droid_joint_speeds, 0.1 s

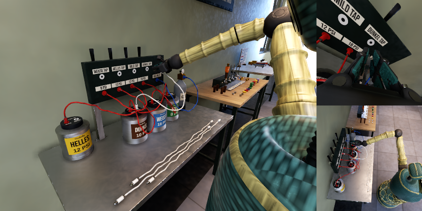R joints 155 36 15 102 -142 -27 -98, 926 -409 446, 94 -12 -31, 3 -90 44, 14. Torso joints 501. Base. Camera 81 315 638, 69 -61 -39, -66 -75 0

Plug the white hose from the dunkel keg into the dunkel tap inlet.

[-0.18, -0.08, 0.10, -0.24, 0.12, 0.07, -0.09, 1.00, -0.009, -0.001, 0.000, -0.01]
